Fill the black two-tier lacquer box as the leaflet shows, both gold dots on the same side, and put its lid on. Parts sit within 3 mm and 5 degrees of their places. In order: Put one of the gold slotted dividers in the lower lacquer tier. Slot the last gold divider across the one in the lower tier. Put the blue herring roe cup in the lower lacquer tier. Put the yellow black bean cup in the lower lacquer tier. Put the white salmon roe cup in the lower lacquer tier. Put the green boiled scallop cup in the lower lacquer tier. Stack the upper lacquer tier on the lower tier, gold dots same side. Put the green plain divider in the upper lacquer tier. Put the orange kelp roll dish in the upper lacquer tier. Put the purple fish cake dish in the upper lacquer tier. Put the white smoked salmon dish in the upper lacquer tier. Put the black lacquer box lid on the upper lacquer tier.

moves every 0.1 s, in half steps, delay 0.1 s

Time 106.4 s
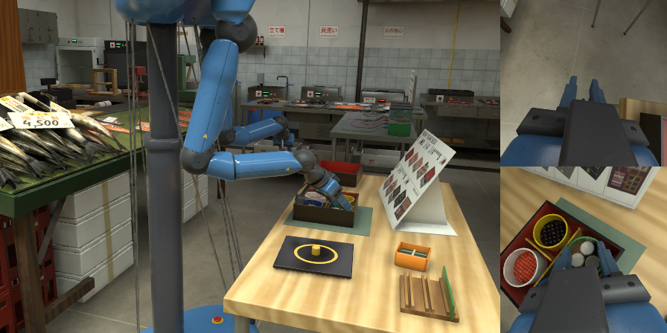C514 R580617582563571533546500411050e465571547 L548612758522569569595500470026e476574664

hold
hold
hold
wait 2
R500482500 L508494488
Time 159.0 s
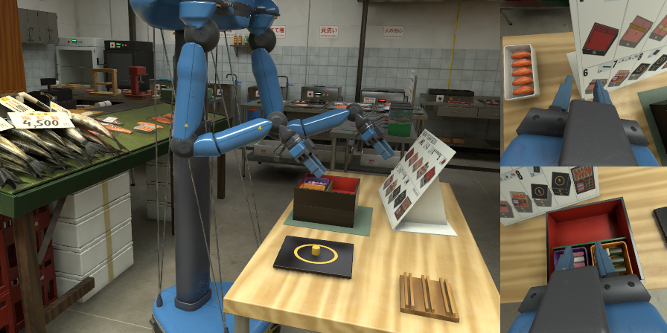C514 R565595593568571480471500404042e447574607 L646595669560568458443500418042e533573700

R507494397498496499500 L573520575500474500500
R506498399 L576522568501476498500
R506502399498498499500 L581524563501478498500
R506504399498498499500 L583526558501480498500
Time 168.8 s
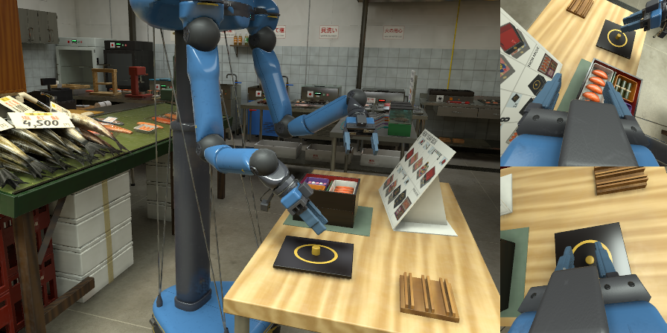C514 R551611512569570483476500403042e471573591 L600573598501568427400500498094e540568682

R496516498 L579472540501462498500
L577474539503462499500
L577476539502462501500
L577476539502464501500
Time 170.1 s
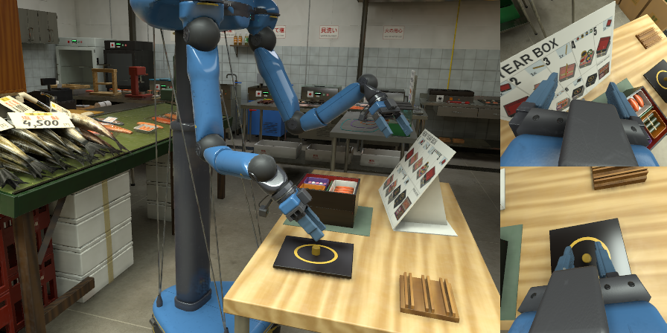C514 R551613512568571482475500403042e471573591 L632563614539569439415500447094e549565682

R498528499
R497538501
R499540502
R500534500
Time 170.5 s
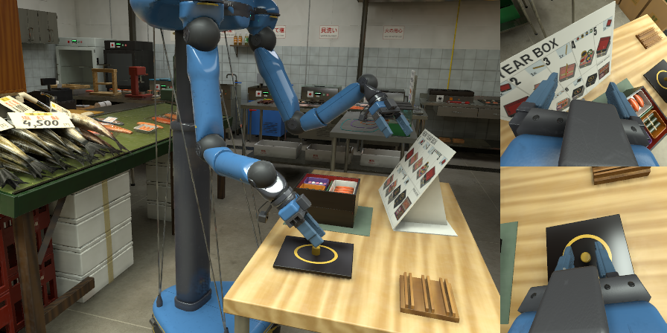C514 R550619512568571482475500403042e471573591 L632563614539569439415500447094e549565682

R500524500
R500512500
hold
hold
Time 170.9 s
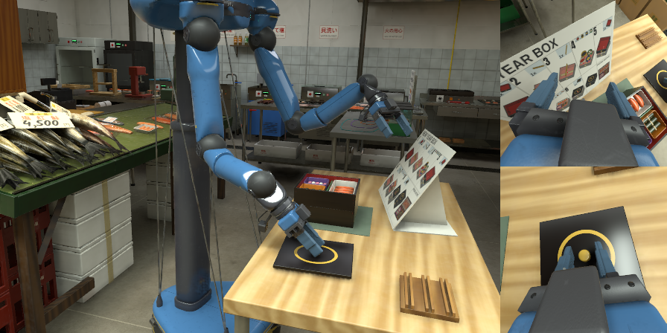C514 R551624512568571482475500403042e471573591 L632563614539569439415500447094e549565682

R497500501500502500460
R497500501500502500460
R500500500500500500460
hold
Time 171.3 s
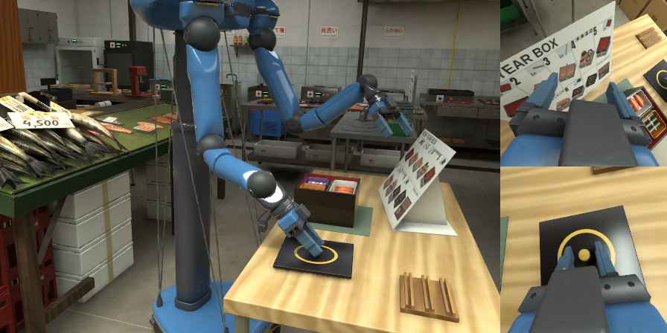C514 R550624512568571482475500403029e471573591 L632563614539569439415500447094e549565682

R500500500500500500471
hold
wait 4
R499484502
R500468504
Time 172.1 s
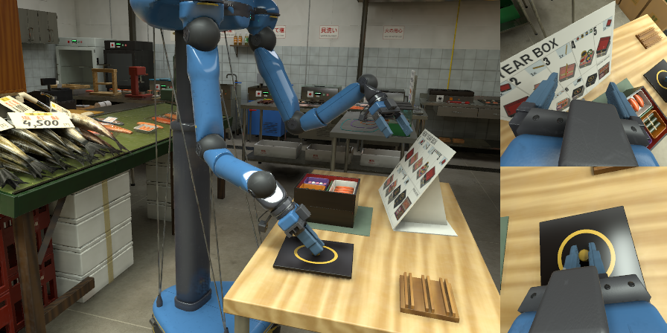C514 R550624512568571482475500403021e471573591 L632563614539569439415500447094e549565682

R506450516
R508440535501502498500
R511436556
R516436572498504499500
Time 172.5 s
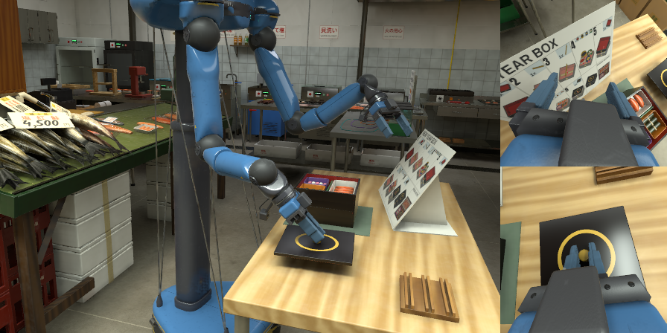C514 R551613517568571481473500404021e468574597 L632563614539569439415500447094e549565682

R519438580498504499500
R518440582501504498500
R517442579501504498500
R517440579501504498500
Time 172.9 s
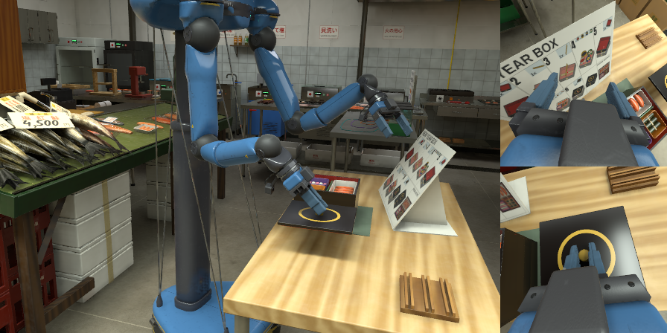C514 R555600534567571478470500405021e463575606 L632563615539569439415500447094e549565682

R518444582
R520452587500500500500
R525468592
R528486595
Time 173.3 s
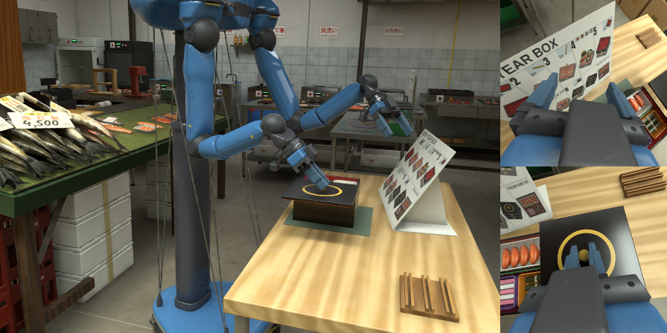C514 R560589553567571477468499405021e458575609 L632563614539569439415500447094e549565682

R529498598
R529504598501496498500
R529506598
R528508595
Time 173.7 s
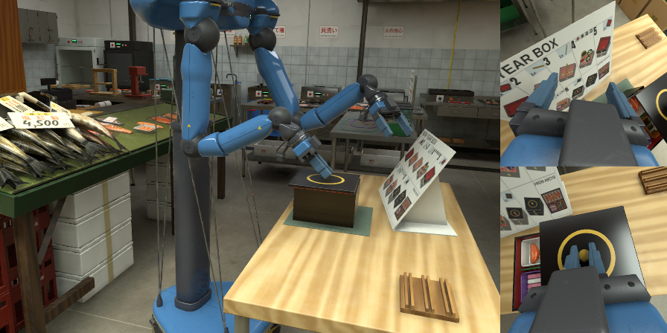C514 R566588574567570477469499405021e454575609 L632563614539569439415500447094e549565682

R526508585
R521506572
R514508549
R507512528
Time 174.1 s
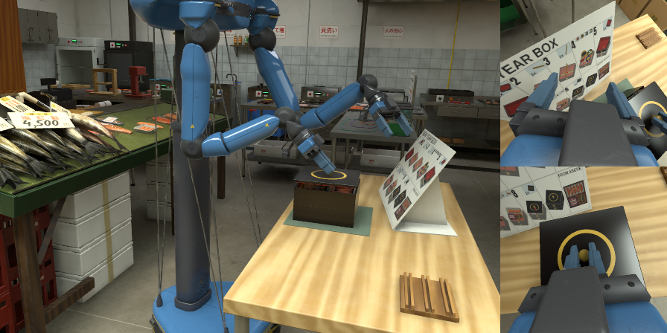C514 R571590592568570478469500405021e456575607 L632563614539569439415500447094e549565682

R503508512
hold
hold
hold
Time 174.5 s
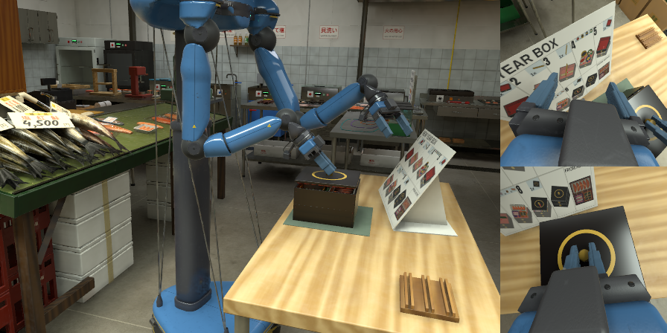C514 R572592594568570478469500405021e456575607 L632563614539569439415500447094e549565682

hold
R498508499
R498514499
R500516500
R500514500
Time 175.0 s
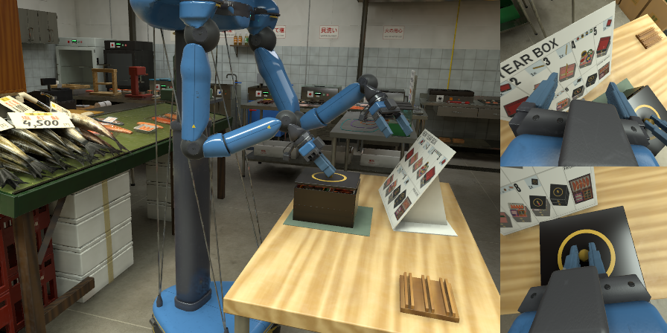C514 R572594594568570478469500405021e455575607 L632563614539569439415500447094e549565682

R499512502
R499508502
hold
R498502499
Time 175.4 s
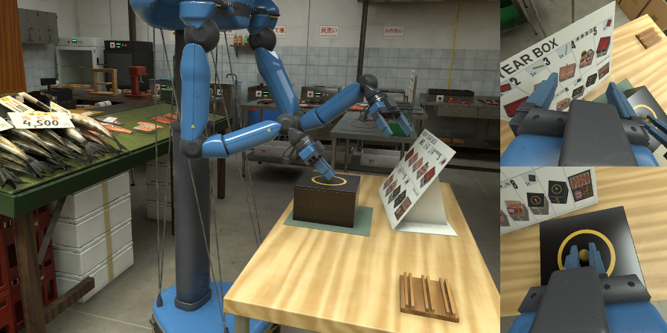C514 R572596594568570478469500405021e455575607 L632563614539569439415500447094e549565682

hold
hold
R500498500
hold
hold
hold
R500500500500500500517
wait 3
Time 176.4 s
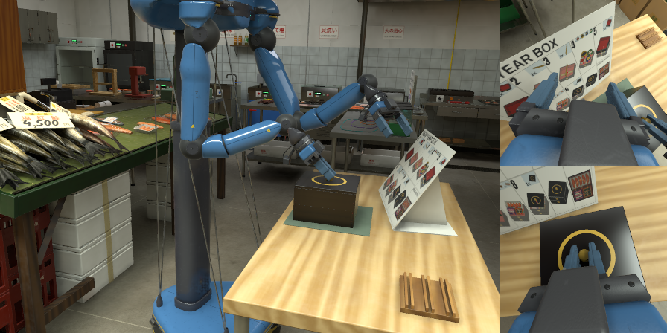C514 R572596594568570478469500405021e455575607 L632563615539569439415500447094e549565682

hold
hold
hold
hold
R497486501
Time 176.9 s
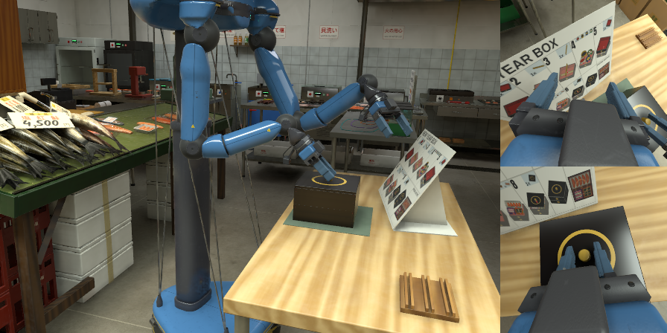C514 R572597594568570478470500405038e455575607 L632563614539569439415500447094e549565682

R497470496499500502500
R499460479
R498460457500498500540
R497480432501496498540
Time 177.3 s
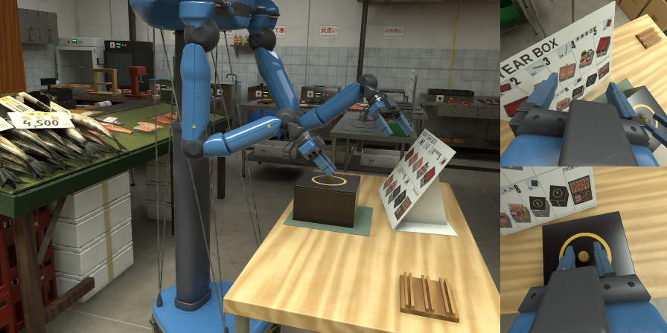C514 R572590591567571478470499405038e457575607 L632563615539569439415500447094e549565682

R495502413500496500540
R495514404500498500540
R496520403501498498535
R495522404499496497500
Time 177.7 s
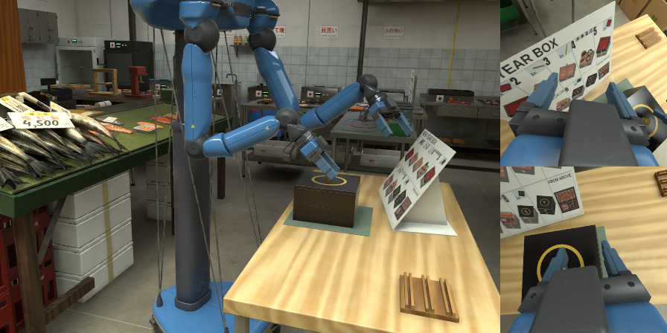C514 R571591572568570481473500404081e460575608 L632563614539569439415500447094e549565682

R493524404498496499500
R494526406
R495526409500498500500
R495522418500496500500
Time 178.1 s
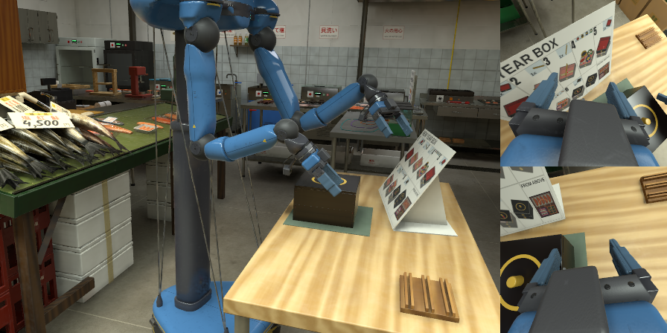C514 R570596551569570483475500403094e466575604 L632563615539569439415500447094e549565682

R496518429
R496514449498500499500
R496508467498500499500
R499504484
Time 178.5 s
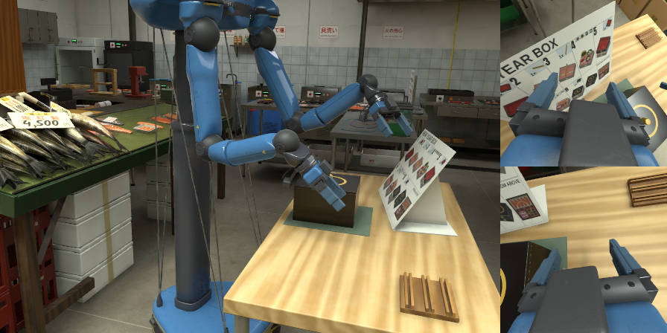C514 R569600537570569484477500403094e470574599 L632563614539569439415500447094e549565682

hold
hold
hold
hold
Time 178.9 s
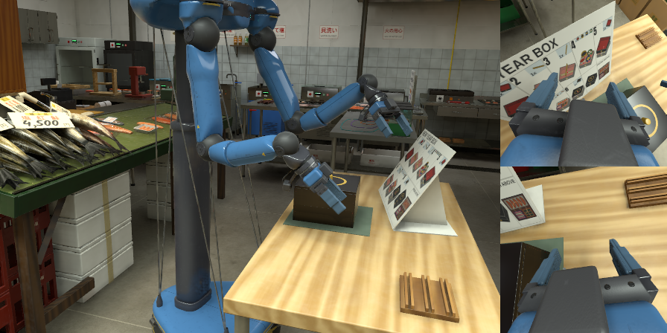C514 R569600536570569484477500403094e470574599 L632563614539569439415500447094e549565682

hold
hold
R499500502
hold
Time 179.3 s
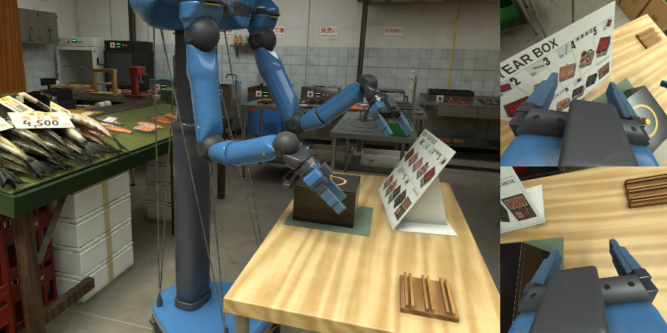C514 R569600536570569484477500403094e470574599 L632563614539569439415500447094e549565682

hold
hold
hold
hold
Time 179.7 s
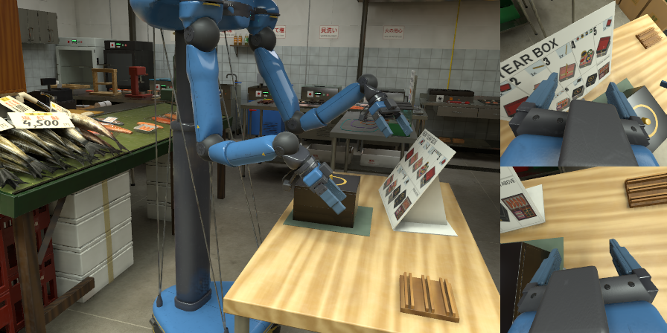C514 R569600536570569484477500403094e470574599 L632563614539569439415500447094e549565682

done
